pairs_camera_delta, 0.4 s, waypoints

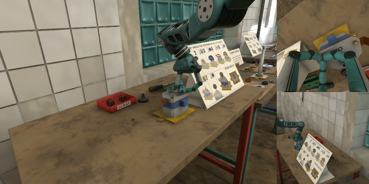R 197 3 709, 7 94 35, -95 -4 31, 6, tips 0 -12 135, 9 5 134, -10 6 134. Base. Camera 346, -8 -94 -34

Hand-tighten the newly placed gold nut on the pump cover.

position x=+0 y=+0 z=+0 rotation rx=+0.3 ry=+7.3 rz=+2.5 grip=+2 thumb thumb_x=+0 thumb_y=-1 thumb_z=+0 index index_x=+1 index_y=+0 index_z=+0 middle middle_x=-1 middle_y=+0 middle_z=+0 | base forward=+0 left=+0 turn_left=+0.0
